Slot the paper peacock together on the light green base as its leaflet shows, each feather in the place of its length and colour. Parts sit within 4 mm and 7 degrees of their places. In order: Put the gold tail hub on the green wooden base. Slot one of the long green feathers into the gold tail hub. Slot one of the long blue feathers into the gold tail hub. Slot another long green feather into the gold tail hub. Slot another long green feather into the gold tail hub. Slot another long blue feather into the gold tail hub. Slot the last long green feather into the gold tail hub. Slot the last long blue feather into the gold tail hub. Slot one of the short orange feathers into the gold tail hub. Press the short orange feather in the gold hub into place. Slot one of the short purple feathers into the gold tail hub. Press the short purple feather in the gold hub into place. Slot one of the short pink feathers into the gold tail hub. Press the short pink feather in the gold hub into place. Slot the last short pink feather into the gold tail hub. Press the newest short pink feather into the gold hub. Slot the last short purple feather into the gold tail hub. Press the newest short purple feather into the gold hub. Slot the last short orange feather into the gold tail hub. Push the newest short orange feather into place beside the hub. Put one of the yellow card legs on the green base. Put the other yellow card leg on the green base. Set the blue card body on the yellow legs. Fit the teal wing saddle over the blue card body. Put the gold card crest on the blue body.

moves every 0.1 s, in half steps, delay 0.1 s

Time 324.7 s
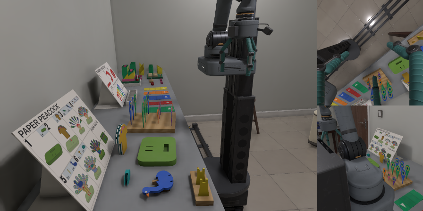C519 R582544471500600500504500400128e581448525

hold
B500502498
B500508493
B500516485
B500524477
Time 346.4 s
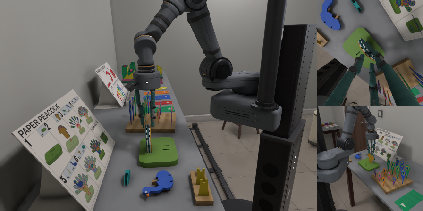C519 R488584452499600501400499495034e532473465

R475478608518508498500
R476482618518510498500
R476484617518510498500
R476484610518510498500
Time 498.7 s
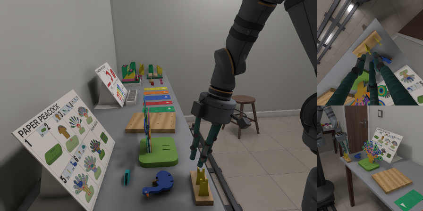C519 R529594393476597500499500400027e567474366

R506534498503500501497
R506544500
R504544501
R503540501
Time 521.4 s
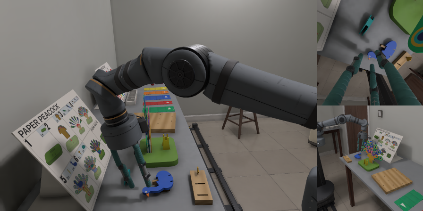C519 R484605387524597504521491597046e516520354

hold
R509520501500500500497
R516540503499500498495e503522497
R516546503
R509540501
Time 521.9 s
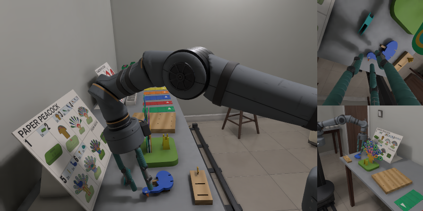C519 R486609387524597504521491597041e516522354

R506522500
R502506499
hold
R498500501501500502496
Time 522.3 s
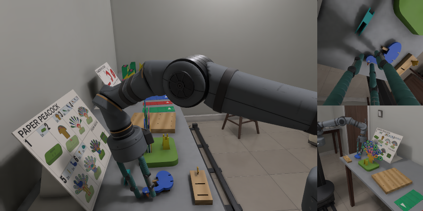C519 R487615387525597504521491597041e516524354

hold
R500500500500500500500
hold
R500500500500500500482
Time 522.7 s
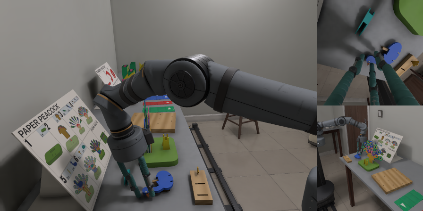C519 R487615387524597504521491597037e516524354

hold
hold
hold
hold
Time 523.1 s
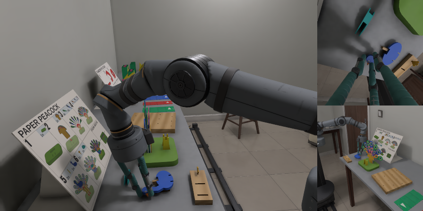C519 R487615387524597504521491597027e516524354

R500500500500500500492
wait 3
Re498488507
Re496478514
Re497478516
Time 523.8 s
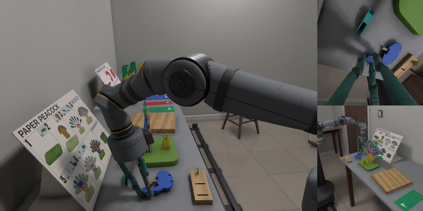C519 R487615387524597504521491597026e516522355

R500498500e500480513
R502478499499500503500e507468508
R502456499500500506500e515452500
R506452498498500521500e539422492
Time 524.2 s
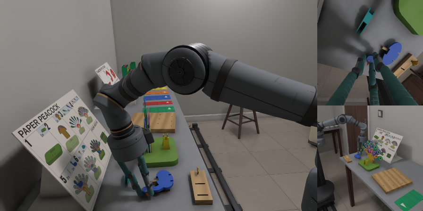C519 R487613387523597504521491597026e516517357

R509460495496502541500e570402482
R516458505494504554500
R522450523495504558500
R526444544494504561500
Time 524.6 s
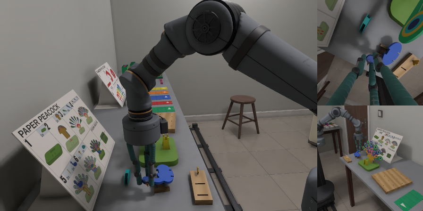C519 R489602388490600501524501597026e536494354

R529440560494504561500
R533436573494504561500
R535428584493504563500
R532422589493502565500
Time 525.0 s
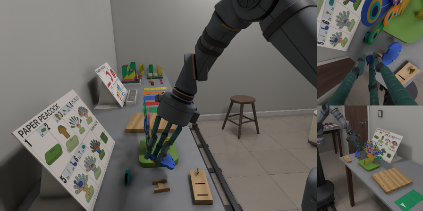C519 R495590399453588499524514596026e552487360

R534422594494502567500e580536582
R535424598492502568500
R534430602491500566500
R528446604493500559500
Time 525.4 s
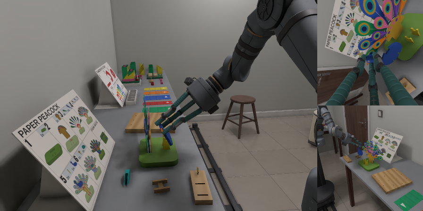C519 R503574418418556497516529594026e569493377

R517482593495500544500
R504516572496500528500
R498534540498502515500
R497536516
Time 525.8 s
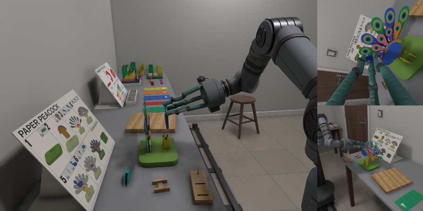C519 R507569438404527494505536593026e578510398

R496524501
R497516499
R500512500
R500508500
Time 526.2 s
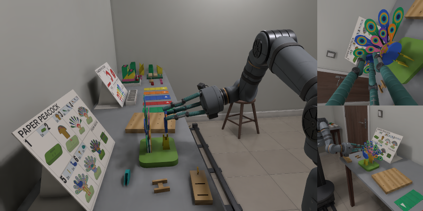C519 R507574440403525496505536593026e578515401

hold
hold
hold
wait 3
R502500499499500503500e501508497
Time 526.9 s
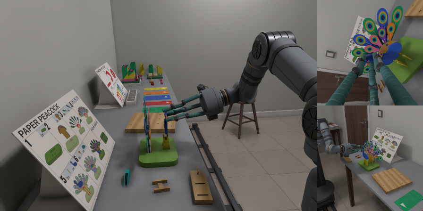C519 R507575440403525495505536593026e578516401

Re501508497
hold
hold
hold
R500506500500498500500
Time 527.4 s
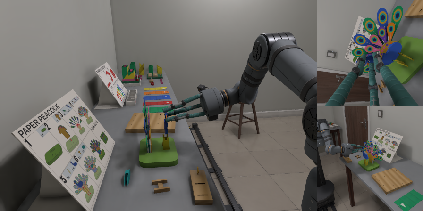C519 R507575440403524495504537593026e578517401

R499512498501498502500
R499512498
R499510498
R499508498
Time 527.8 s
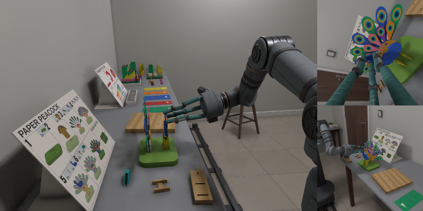C519 R507577440403523494503537593026e578519402

R500508500
R501510502
R500512500
R500510500
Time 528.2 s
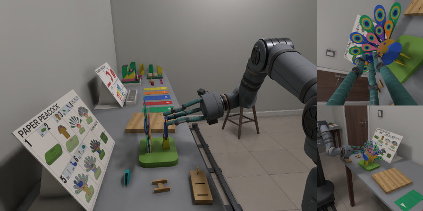C519 R507579440403523494503536593026e578520403

R500508500
hold
R500502500
hold
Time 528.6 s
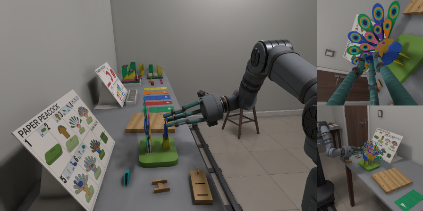C519 R507581440403523494503537593026e578521403

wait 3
R500502500
hold
hold
R501500502
hold
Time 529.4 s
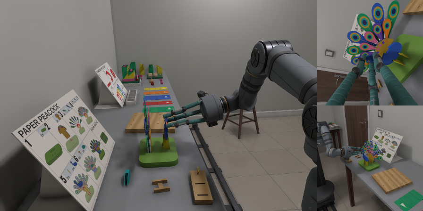C519 R507581440403523494503537593026e578521403

hold
hold
R500504500
R500506500
R500506500
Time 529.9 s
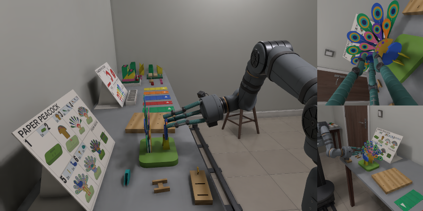C519 R507582440403523494503537593026e578522404

R500506500
hold
hold
hold
R500506500501500497500
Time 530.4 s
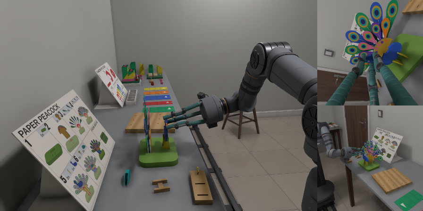C519 R507583440403523494503536593026e578523404

R500512500
R500508500500500500500
hold
hold
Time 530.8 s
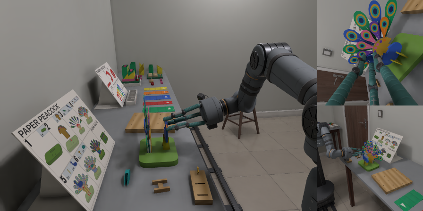C519 R507584440403524494504536593026e578523404

R500500500
R500500500500500500513
hold
R500500500
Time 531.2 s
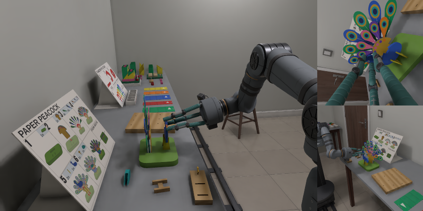C519 R507584440403524495504536593027e578523404

hold
hold
hold
R523490501
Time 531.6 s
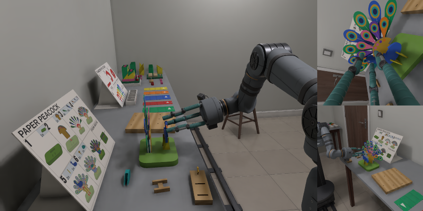C519 R507584440403524495504536593039e578523404

R542476501
R537450503
R513428500
R499434498e498462480
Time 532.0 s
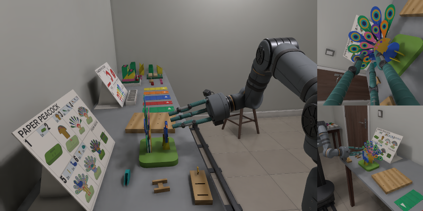C519 R513579441403524495504536593039e582519403

R499452496
R500476500
hold
hold
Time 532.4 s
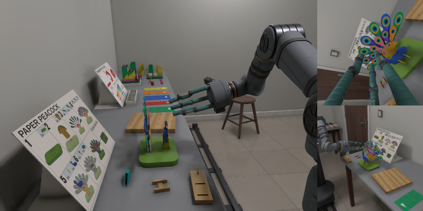C519 R513568440403524495504536593039e582512400

hold
hold
hold
R500500500 B504500500
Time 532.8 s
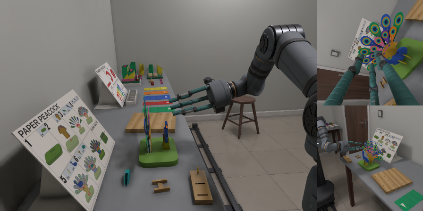C519 R513568440403524495504536593039e582512400

B516500499
B532500499
B545501500
B551501500
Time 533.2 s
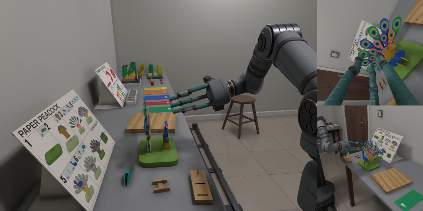C519 R513567446403524495504536593039e582512407

B550501500
B542501500
B528500500
B512500500
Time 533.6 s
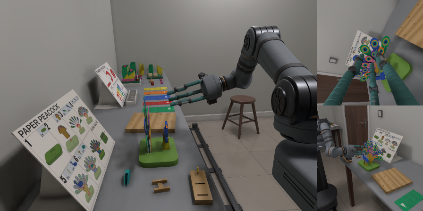C519 R512568471403524495504536593039e581512431

hold
hold
hold
hold
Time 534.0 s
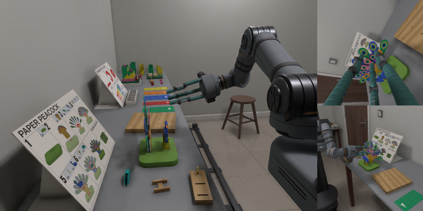C519 R512568471403524494503536593039e581512431

hold
hold
R496472495
R489444487504500499503
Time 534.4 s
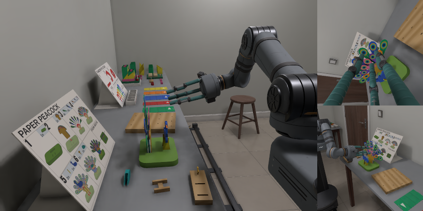C519 R512568471403524495504536593039e581512431

R477420467512496492500
R462412447521492485500
R444430423535488477500
R435460405545482469500
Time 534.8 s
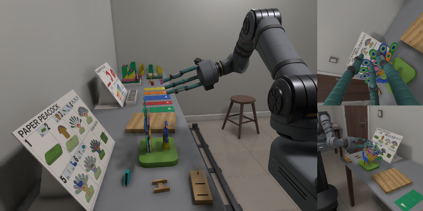C519 R507552465405530495503527596042e577497420

R428484399550476465500
R428500399551472463500
R428506399549468462500
R430506398545464463500
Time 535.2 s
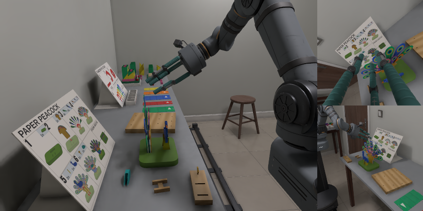C519 R492547443416555495489492599042e565482394

R431510400542460462500
R437518406541460462500
R445536419539456463500
R456554434534454462500
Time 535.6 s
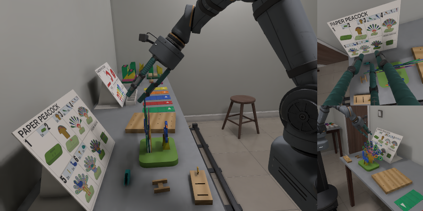C519 R476551420440580496451467581042e552478374

R468580451530450461500
R479600467526450463500
R490618480522450464500
R499626490518450465500
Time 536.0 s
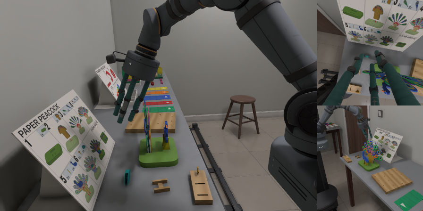C519 R470566410463593498421470553042e540483374

R503626495513452467500
R503618497509456470500
R501598497507462475500
R501572497502472480500
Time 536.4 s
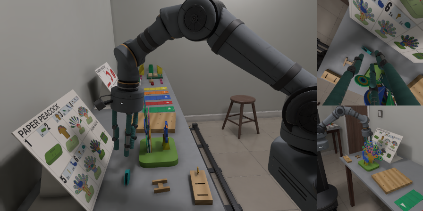C519 R470593409490599499402490517042e524498380

R502542499501484489500
R500520500501492497500
R499506498502496499500
R499502498
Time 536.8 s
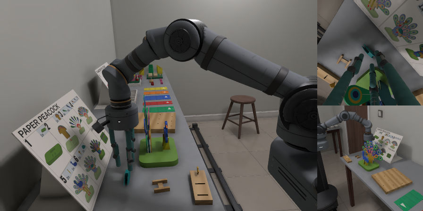C519 R470604409500600500400500502042e518507382

hold
hold
hold
hold
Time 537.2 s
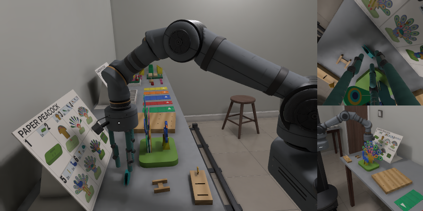C519 R470605408500600500400500501042e517507382

hold
hold
R504520499502500499497
R508540498
R504544499502500499500
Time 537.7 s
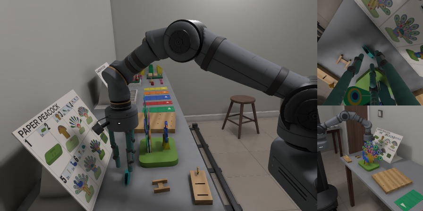C519 R471606408500600501400500501041e517508382

R503538501
R501522502
R500506500
hold
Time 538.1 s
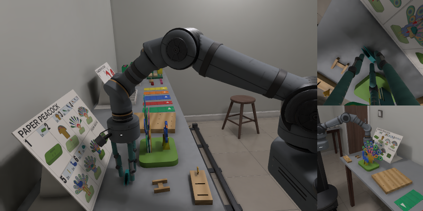C519 R471614408501600502400501501039e516511382

R500498500500500500496
R500500500
hold
hold
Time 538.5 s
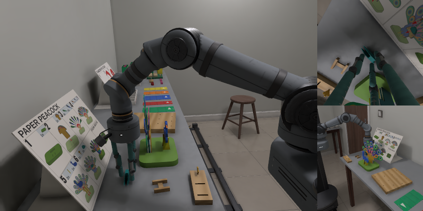C519 R471614408501600502400501501035e516511382

R500500500500500500481
hold
hold
hold
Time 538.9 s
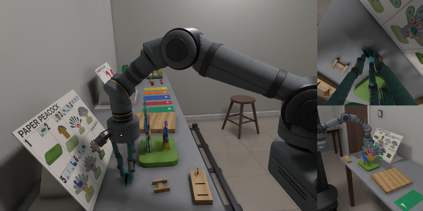C519 R471614408501600502400501501025e516511382

hold
hold
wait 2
R499474498500496500500
R495442497500488500500
